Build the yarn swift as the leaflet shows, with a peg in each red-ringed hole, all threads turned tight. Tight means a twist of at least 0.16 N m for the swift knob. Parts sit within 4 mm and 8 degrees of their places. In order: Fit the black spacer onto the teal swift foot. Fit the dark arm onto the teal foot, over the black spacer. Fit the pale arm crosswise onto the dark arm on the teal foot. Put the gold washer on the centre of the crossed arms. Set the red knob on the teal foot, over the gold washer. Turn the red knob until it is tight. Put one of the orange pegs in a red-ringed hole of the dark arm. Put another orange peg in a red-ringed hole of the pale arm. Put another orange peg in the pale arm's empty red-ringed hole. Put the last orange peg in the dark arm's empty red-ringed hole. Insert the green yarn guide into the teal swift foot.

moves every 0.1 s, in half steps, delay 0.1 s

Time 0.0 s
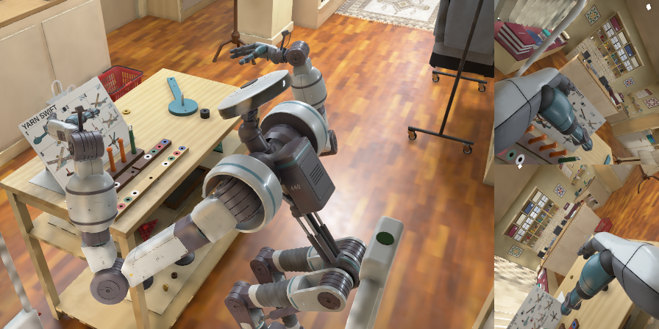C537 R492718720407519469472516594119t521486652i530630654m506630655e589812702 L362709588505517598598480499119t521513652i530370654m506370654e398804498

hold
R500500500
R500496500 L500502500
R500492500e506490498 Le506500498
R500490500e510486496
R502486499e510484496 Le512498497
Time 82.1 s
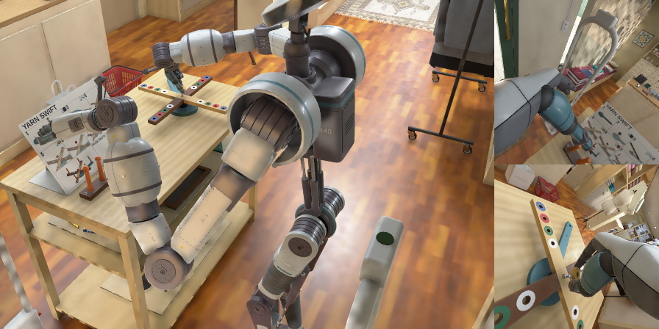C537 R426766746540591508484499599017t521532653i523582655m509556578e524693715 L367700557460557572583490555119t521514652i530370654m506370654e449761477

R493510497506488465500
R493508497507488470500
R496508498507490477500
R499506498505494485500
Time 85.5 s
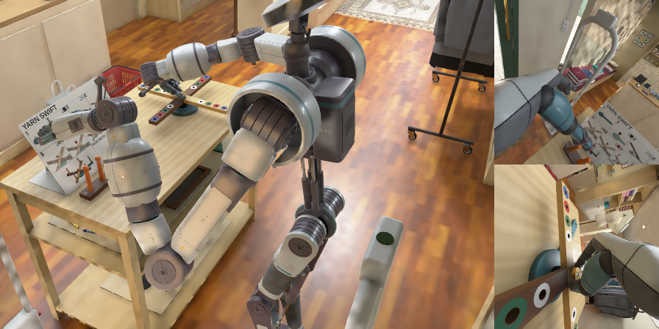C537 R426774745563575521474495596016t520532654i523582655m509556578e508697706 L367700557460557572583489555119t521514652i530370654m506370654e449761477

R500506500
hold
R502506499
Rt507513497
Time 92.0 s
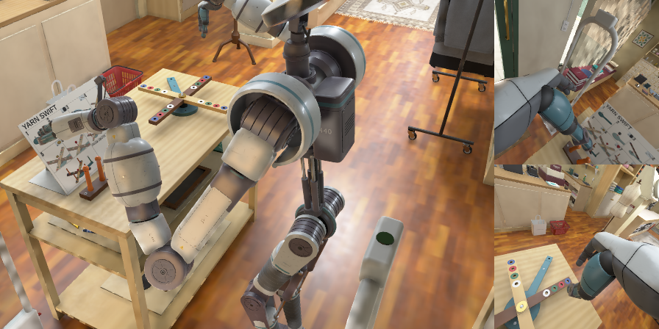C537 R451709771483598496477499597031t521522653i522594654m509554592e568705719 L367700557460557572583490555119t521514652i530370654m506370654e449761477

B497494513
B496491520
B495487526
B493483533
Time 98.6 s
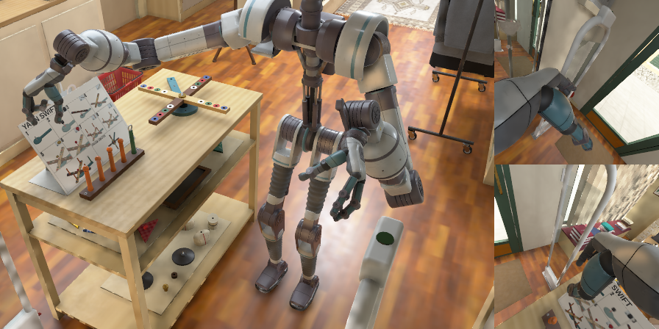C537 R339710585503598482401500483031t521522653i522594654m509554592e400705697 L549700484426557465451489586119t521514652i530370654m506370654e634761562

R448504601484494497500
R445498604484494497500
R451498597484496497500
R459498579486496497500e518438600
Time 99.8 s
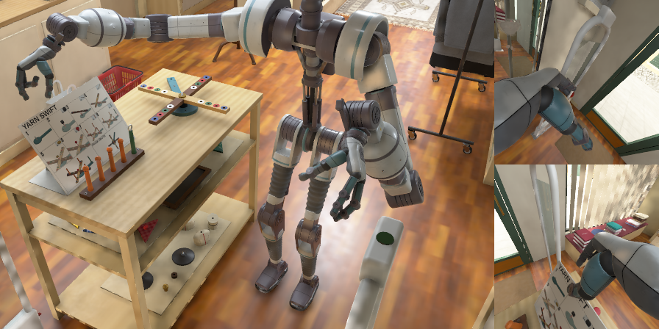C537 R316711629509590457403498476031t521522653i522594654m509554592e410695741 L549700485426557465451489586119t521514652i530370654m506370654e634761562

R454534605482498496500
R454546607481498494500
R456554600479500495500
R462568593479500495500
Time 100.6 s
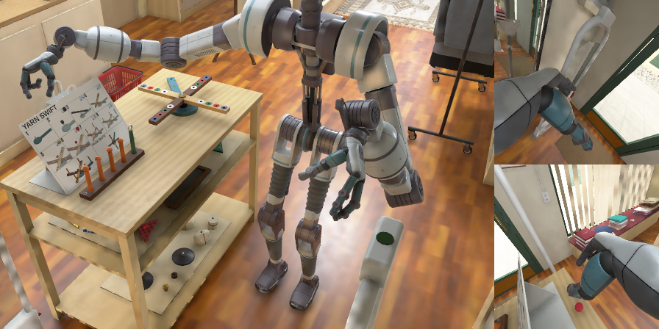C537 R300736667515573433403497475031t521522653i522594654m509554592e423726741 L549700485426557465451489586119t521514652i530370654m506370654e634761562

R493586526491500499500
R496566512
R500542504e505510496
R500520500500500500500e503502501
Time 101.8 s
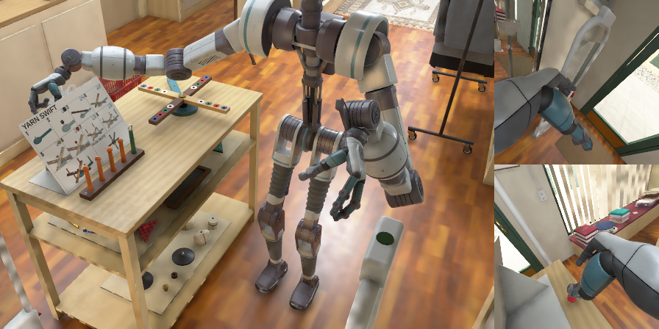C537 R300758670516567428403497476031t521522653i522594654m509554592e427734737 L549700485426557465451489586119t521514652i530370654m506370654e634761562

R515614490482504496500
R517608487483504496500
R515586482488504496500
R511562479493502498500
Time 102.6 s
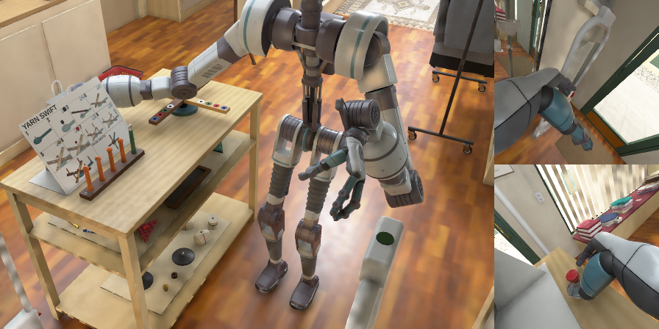C537 R304786662515555418402497480031t521522653i522594654m509554592e434749723 L549700485426557465451490586119t521514652i530370654m506370654e634761562

R503510484
hold
hold
hold
Rt500502500i500499500
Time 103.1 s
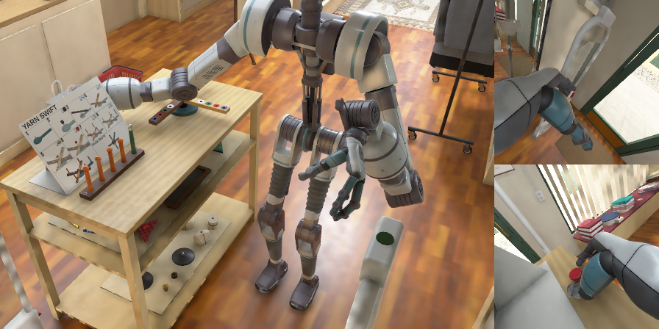C537 R305788660516555418402497479031t521522653i522594654m509554592e434750721 L549700485426557465451490586119t521514652i530370654m506370654e634761562

Rt500505500i500496500
hold
Rt500504500i500496500
Rt500503500i500496500
Rt500503500i500496500
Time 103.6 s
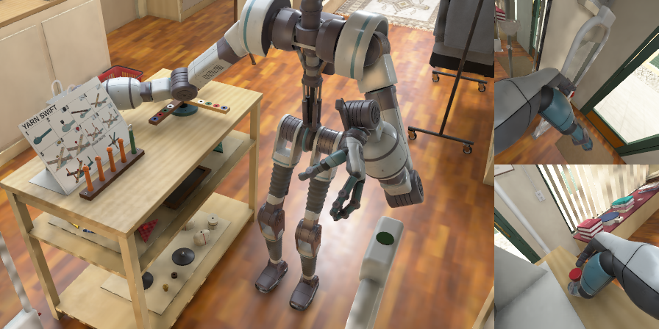C537 R305788660516555418402497479025t521527653i522590654m509554592e434750721 L549700485426557465451490586119t521514652i530370654m506370654e634761562

Rt500503500i501496500
Rt500503500i501496500
Rt500503500i501496500
Rt500503500i500496500
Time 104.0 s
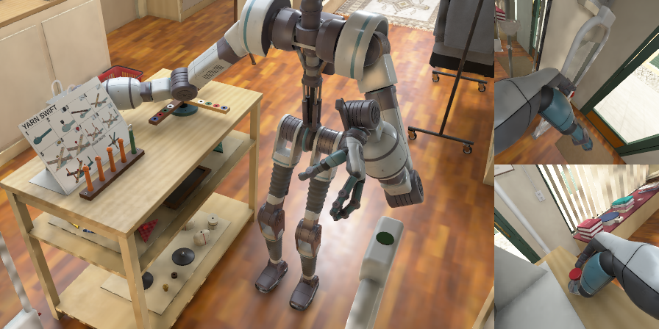C537 R305788660516555418402497479019t522530653i523585655m509554592e434750721 L549700485426557465451490586119t521514652i530370654m506370654e634761562

Rt500500501i500499500
Rt500504499i500496499
Rt501509498i501491498m500500496
Rt501514496i502488497
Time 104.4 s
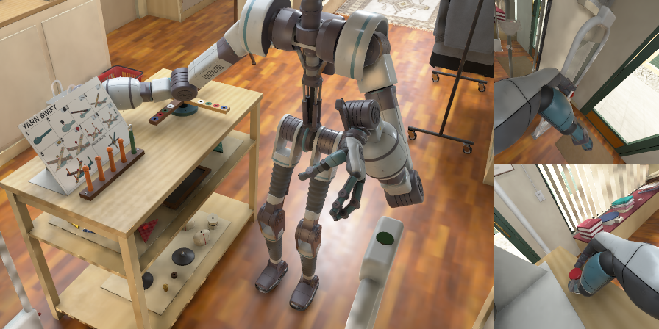C537 R305788660516555418402497480017t522532653i523583654m509554592e434750721 L549700485426557465451490586119t521514652i530370654m506370654e634761562

R500498500m500500496
R500488500t501513497i502487497m500500496
R501474502m500500496
R501460504m500500496
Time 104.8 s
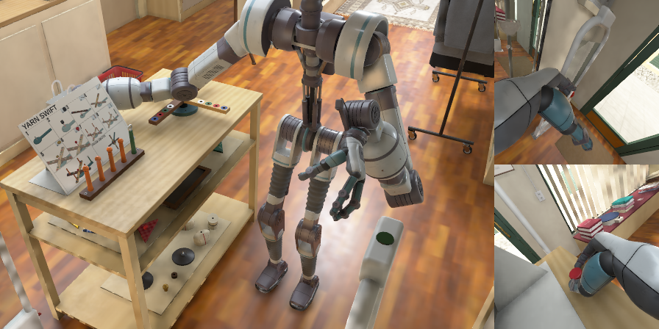C537 R305786660516555418402497480015t521533653i523583654m509555586e434750722 L549700485426557465451490586119t521514652i530370654m506370654e634761562

R503450509m500500496
R507434523
R511420536m500500496e512484555
R515414546
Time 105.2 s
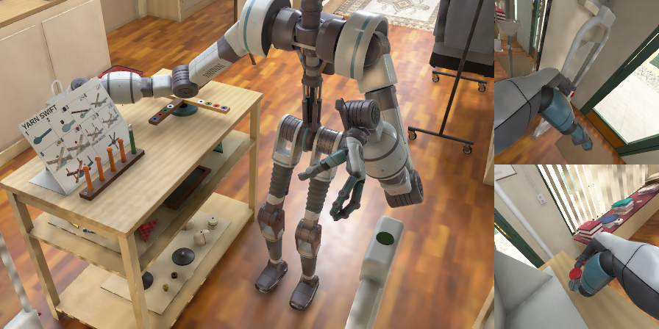C537 R306777662515555418402497480015t521533653i523582654m509555582e435749727 L549700485426557465451489586119t521514652i530370654m506370654e634761562

R516416549
R514424544m500501499
R510434537
R508454527
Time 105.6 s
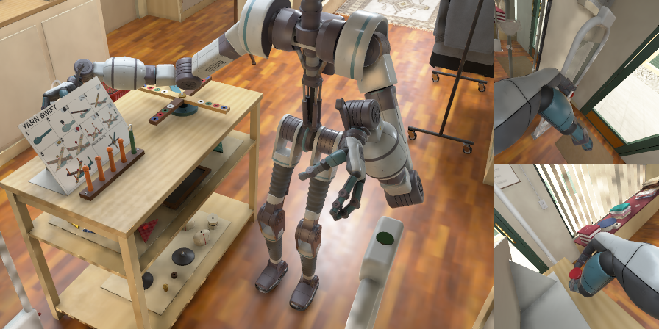C537 R309760671515556418402497480015t521533653i523582654m509555579e438745738 L549700485426557465451490586119t521514652i530370654m506370654e633761562

R504468518
R502484510
hold
R500500500
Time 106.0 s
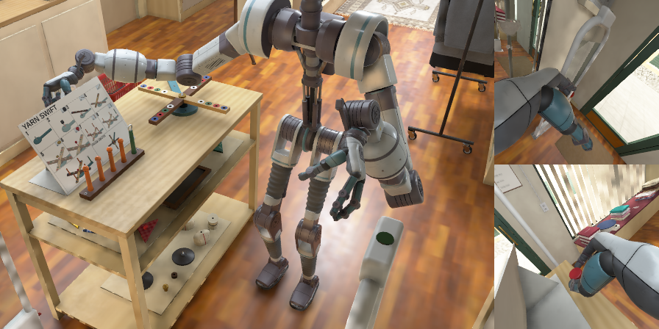C537 R310753676516555418402497479015t521533653i523582654m509556579e438743742 L549700485426557465451490586119t521514652i530370654m506370654e633761562

hold
hold
B499502497
B499506492
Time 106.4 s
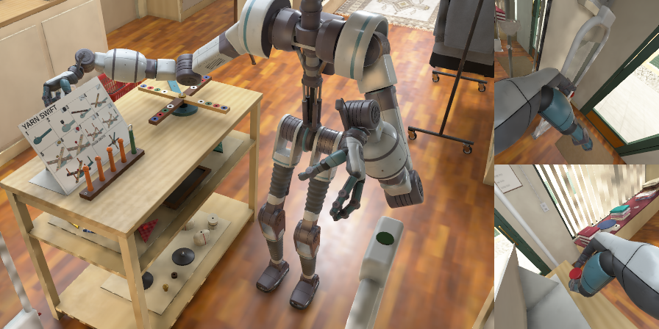C537 R310753676516555418402497479015t521533653i523582654m509556579e438743741 L549700485426557465451490586119t521514652i530370654m506370654e633761562

B498511486
B496516481
B495521476
B495525471
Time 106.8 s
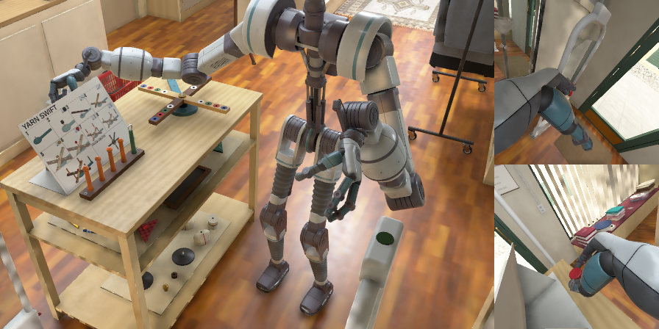C537 R317753686512555417401498484015t521533653i523582654m509556579e448743746 L545700483424557468455490589119t521514652i530370654m506370654e634761556

B494528466
B493531462
B493534459
B493537456
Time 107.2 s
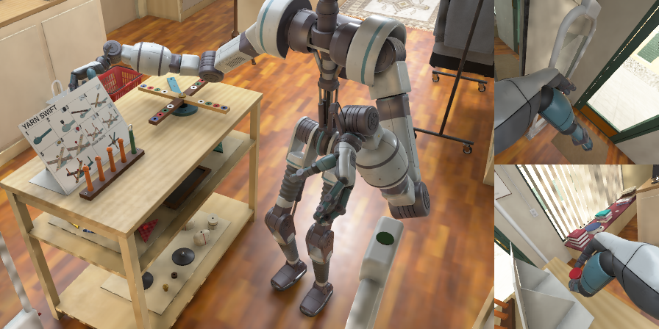C537 R332753707503555417400497495015t521533653i523582654m509556579e469743752 L539700481421557477465490593119t521514652i530370654m506370654e635761544

B493539453
B492540452
B492541451
B492541451
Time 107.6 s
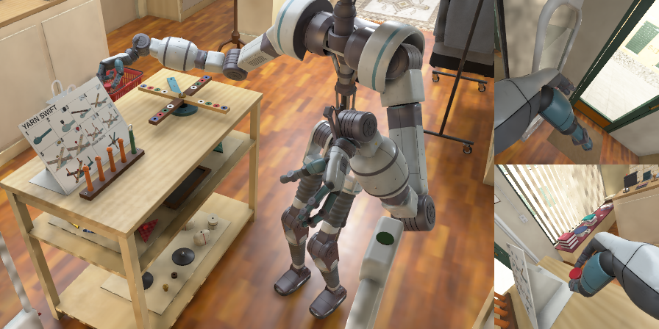C537 R356753730492555417400497508015t521533653i523582654m509556579e498743757 L530700479419557487478490597119t521514652i530370654m506370654e633761528

B492540451
B492539453
B493538455
B493536458
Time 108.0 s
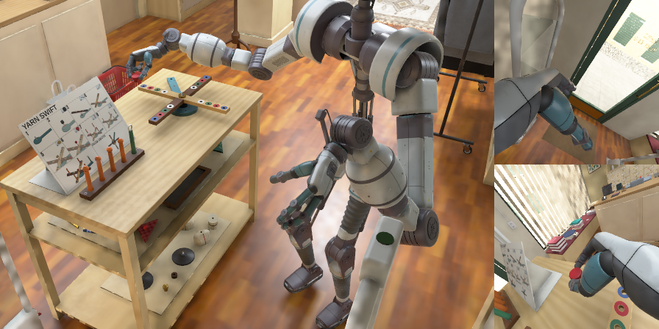C537 R380753749482555419402497520015t521533653i523582654m509556579e520743758 L522700478418557497489490599119t521514652i530370654m506370654e631761517

B493532460
B494529464
B495526468
B495522474
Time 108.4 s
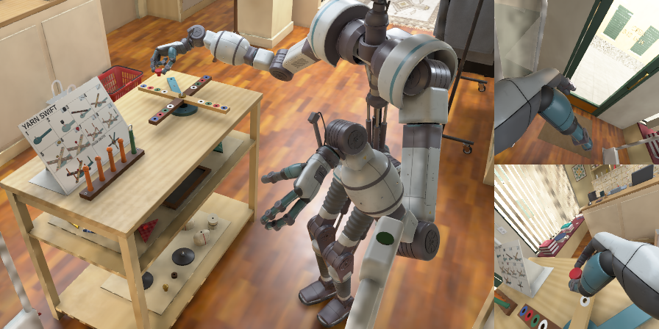C537 R405753764472555421405497532015t521533653i523582654m509556579e549743756 L514700479418557507501490599119t521514652i530370654m506370654e626761502

B496518479
B497513484
B498509489
hold
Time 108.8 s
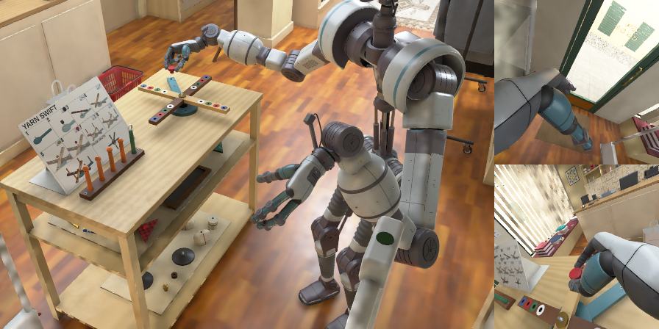C537 R415753769468555423407497536015t521533653i523582654m509556579e558743755 L511700479418557511506489599119t521514652i530370654m506370654e624761497

hold
hold
E507498
E530494
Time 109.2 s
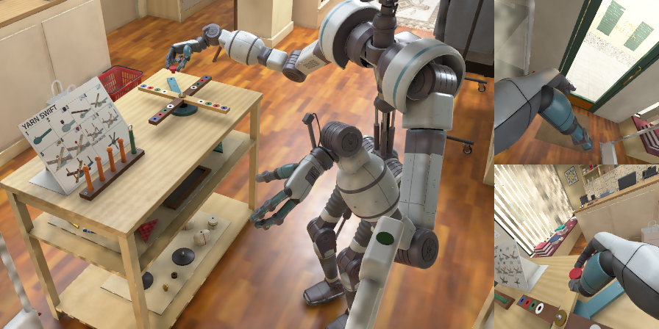C537 R416753770468555423407497537015t521533653i523582654m509556579e559743754 L510700479418557511506490599119t521514652i530370654m506370654e624761497

E563487
E594480
E609477
E603478
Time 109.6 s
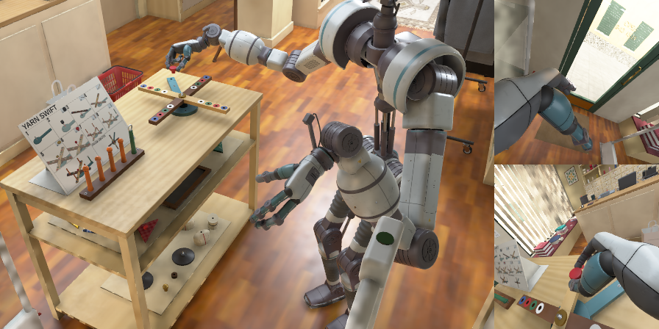C537 R416753770468555423407497537015t521533653i523582654m509556579e559743754 L511700479418557511506489599119t521514652i530370654m506370654e624761497

E576484
hold
Rt502513498
hold
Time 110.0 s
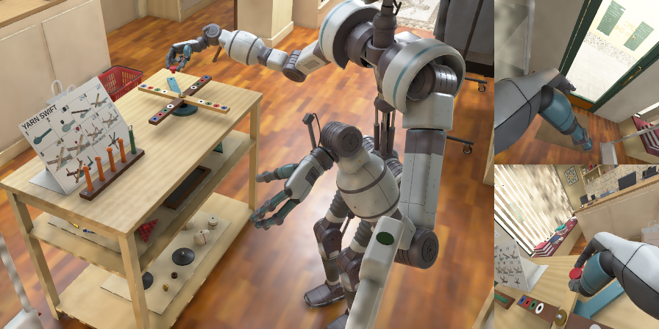C537 R416753770468555423407497537015t521533653i523582654m509556579e559743754 L511700479418557511506490599119t521514652i530370654m506370654e624761497

hold
hold
hold
R503500497
R512504476500498500500
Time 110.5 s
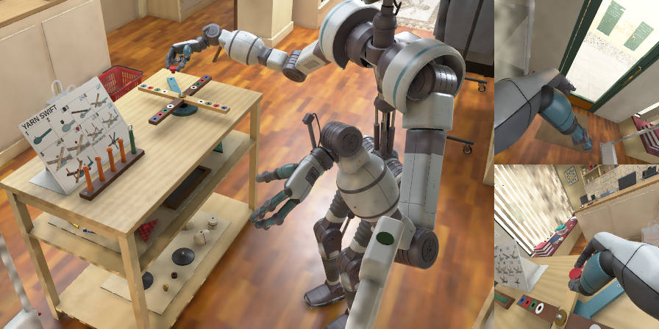C537 R416753770468555423407497537015t522533653i523582655m509556579e559743754 L511700479418557511506490599119t521514652i530370654m506370654e624761497

R523508453498494501500
R535510424496486501500
R543510411496480500500
R537524417496474500500
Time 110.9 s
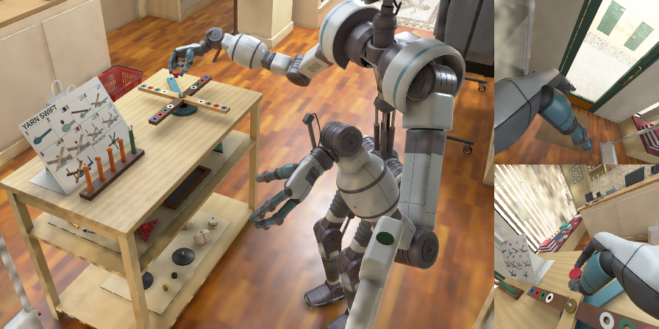C537 R423755756474554420404498529015t522533653i523582655m509556579e566749751 L511700479418557511506490599119t521514652i530370654m506370654e624761497

R527538436494472500500
R514548463494478500500
R503542486496488500500
R499526498
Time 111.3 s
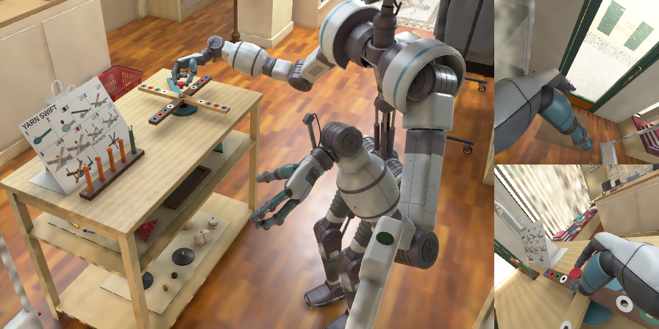C537 R427762747485552416401498516015t522533653i523582655m509556579e566752749 L511700479418557511506490599119t521514652i530370654m506370654e624761497

hold
hold
hold
hold
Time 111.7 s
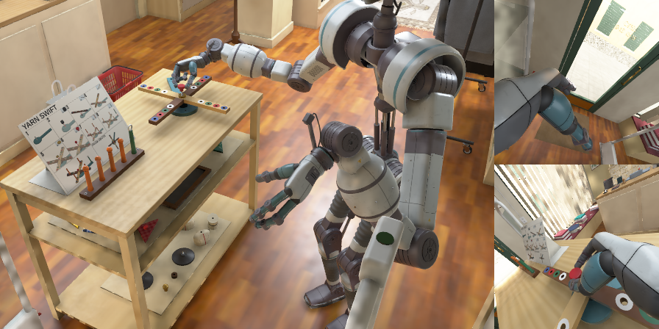C537 R427764747486551415401498515015t522533653i523582655m509556579e565752748 L511700479418557511506490599119t521514652i530370654m506370654e624761497

hold
R501500502
hold
hold
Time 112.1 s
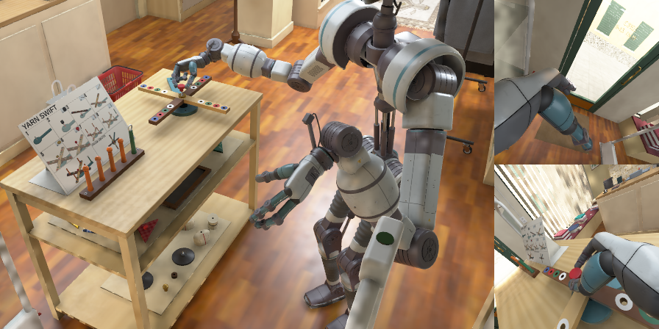C537 R427764747486551415401498515015t522533653i523582655m509556579e565752748 L511700479418557511506490599119t521514652i530370654m506370654e624761497

hold
R500508500501500502500
R502514499
R502518499501500502500
R500514500
